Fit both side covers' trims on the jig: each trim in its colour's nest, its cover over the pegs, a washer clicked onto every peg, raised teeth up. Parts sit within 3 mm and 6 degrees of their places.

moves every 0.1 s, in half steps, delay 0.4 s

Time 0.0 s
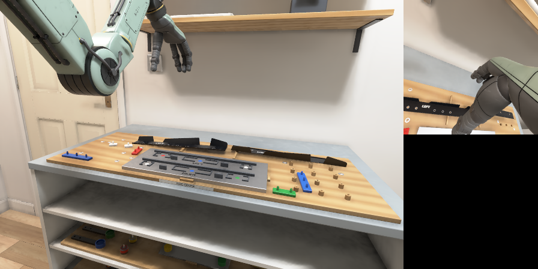C515 R468499461500600500558500581115t519487648i527625649m505626650r484626645e438503376

hold
Rm500498500
Ri497500500m500477498r500488501
Ri495500500m501448482r500451492
Ri493500499m502435455r502430465
Rm502452449r503439438
Rm502479463r504471444
Rm501495485
Rm501498492
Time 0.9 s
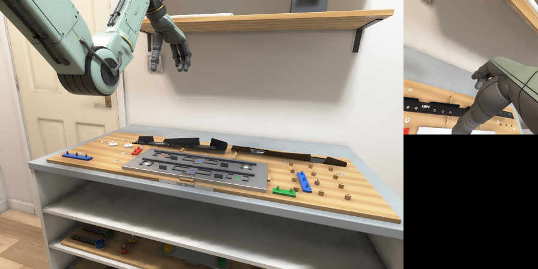C515 R468499461500600500558500581092t519487648i522624649m506574631r483577636e438503376

Ri500501500m500500494
R500490500t500503501i500497500m500500496r500500499
R500476500500498500500t500507501i500494500
R500474500501488502500t500510501i500491500
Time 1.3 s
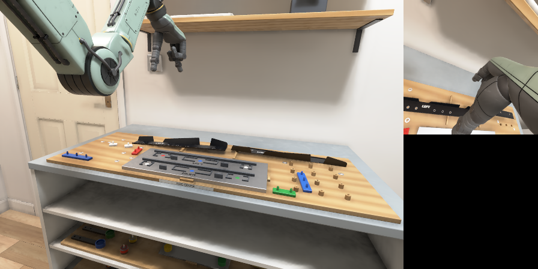C515 R468499461500600500558500581081t520487647i520621650m508552594r487548581e438503376

R502488499503478501500t500511500i500490500
R502498499503472501500t500510500i500490500
R501500497504466503500t500511500i500489498
R501500497505464504500t500510500i500489492
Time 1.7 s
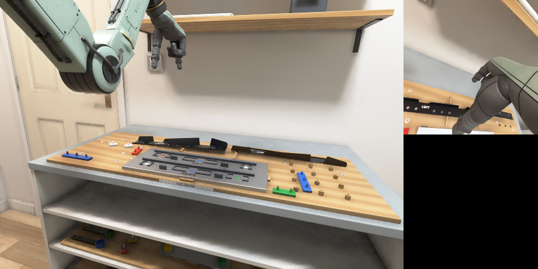C515 R468495462500600500553500585068t520496649i520613650m508552590r487548580e440501378

R500500500505466504500t500510496i501489487
R494520497504470503500t500511488i501491483
R484552488503476501500t501510484i502492488
R474578482501484502500t502508484i501497494
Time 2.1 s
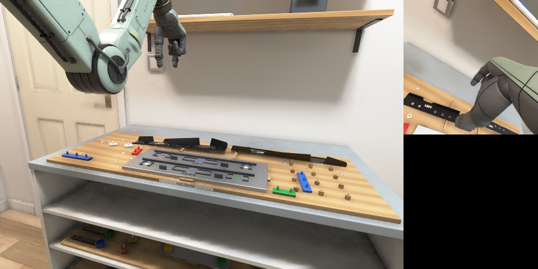C515 R468495461498600503533498594050t520507649i520599647m508552590r487548580e444502376

R470588482i501497498
R469594480501498502500t501504497i500499500
R469594480501498502500t499502501i500497499m500500499r500500499
R471594479500498500500t500500499i500499500m500500499r499500500
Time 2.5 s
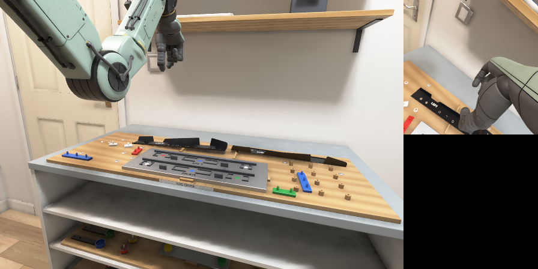C515 R464507459496600504515497599030t522521631i522588631m508552590r487548580e444508369

R471594479500498500500t500500499m500500499
R469594480t500502499i500498499r500500499
R469592480500498500500t500500499i500501500m500500501r501500500
R469592480t500500499i500499500
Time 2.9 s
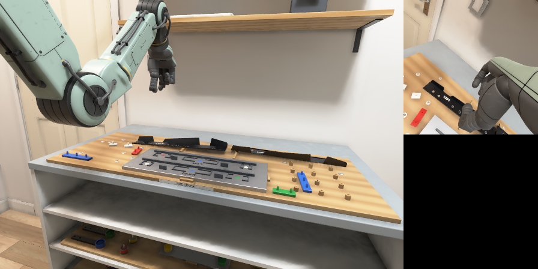C515 R458526455496600504513497599027t521524630i522586630m508552589r487548579e437517355

R470592482t501501500i500502501r500500501
R472590481501498502500
R474580482i500501500
R479564486502498499500
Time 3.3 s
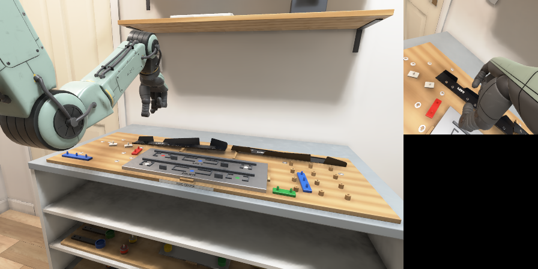C515 R450549450495600503512497599026t522524628i522586630m508552590r487548579e431524343

R484546491
R490526494
hold
hold
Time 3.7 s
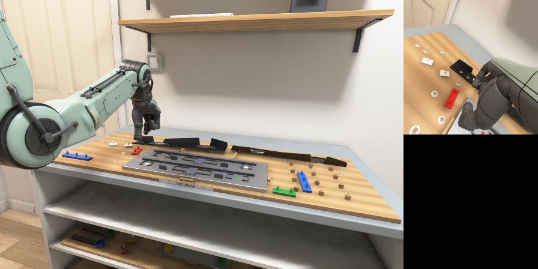C515 R445564447495600504511497599025t523526629i522587630m508552590r487548580e427527334

hold
hold
R492506507
R483514511
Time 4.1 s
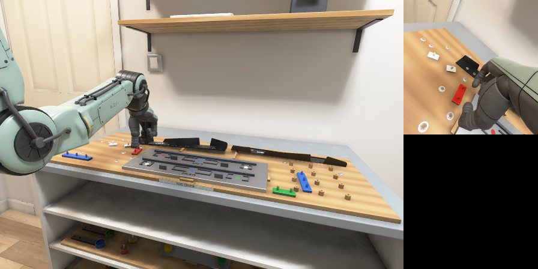C515 R444567446495600504510496599025t523526629i522587630m508552590r487548580e426527332

R480520513
R482524512
R489522508501498502500
R494518501
R499510498500500500500
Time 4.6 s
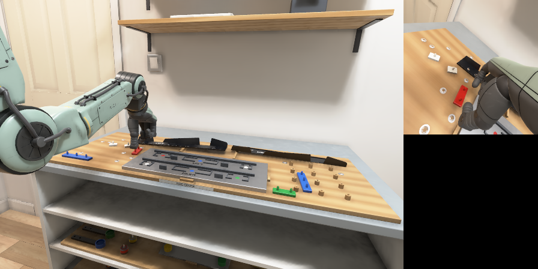C515 R442569448495600504510496599025t523526629i522587630m508552590r487548580e426527333

hold
R500500500
hold
Rt500502500i500499500
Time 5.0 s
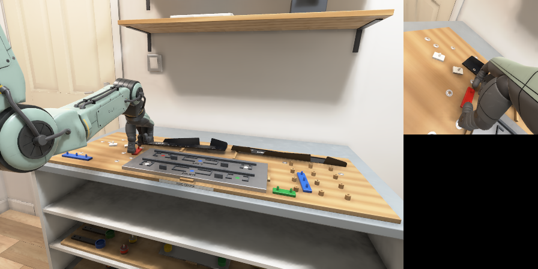C515 R439574449495600504510497599025t523526629i522587630m508552590r487548580e426527333

Rt500505499i501495500
hold
Ri500495500
Rt500502500i500495500
Rt500498500i500499500
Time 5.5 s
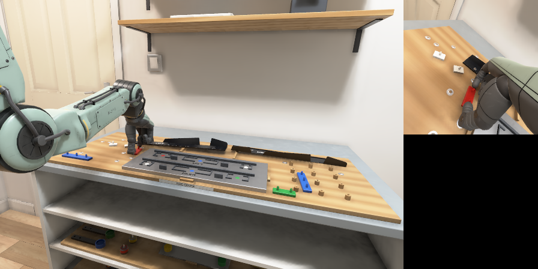C515 R440574449495600504510497599021t523528629i523584630m508552590r487548580e426527333

Rt500500499i500498499m500500497r500500497
Rt500501499m500499496r500500496
Rt500504499i500497499
Rt500503500m500500496r500500496
Rm500500496
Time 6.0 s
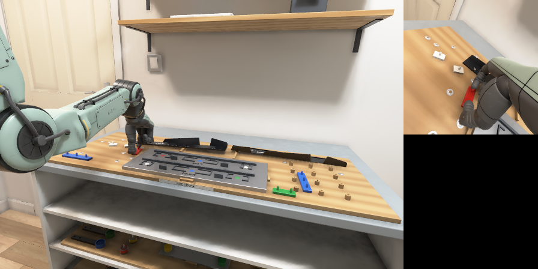C515 R440574449495600504510497599019t522529628i523581630m508553588r487549579e426527333

Rt500501500m500500496r500500497
R500498500m500501497r500501498
R500484500m500501499
R502468499500498500500
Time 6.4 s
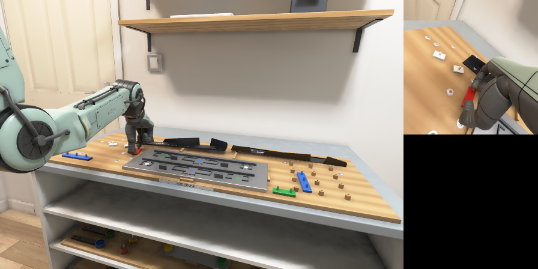C515 R440574449495600504510497599018t522530629i523581630m508552584r487549574e426527333

R510458497500488500500
R517460493500478500500
R520476491500470500500
R523494488500466500500t500502499
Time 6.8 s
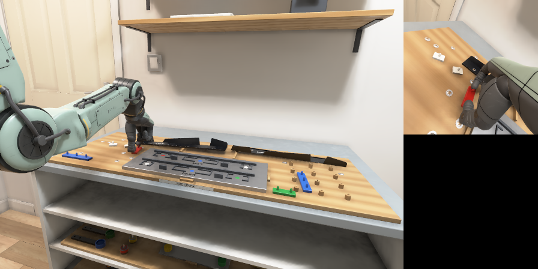C515 R440569449495600504508497600018t523530629i523581630m508553581r487550572e426527334

R525500487499464503500m500500499
R523500488499464503500r500501499
R524500489500464500500t500503499i501496499m500500497r500501498
R526500488500464500500r500501497
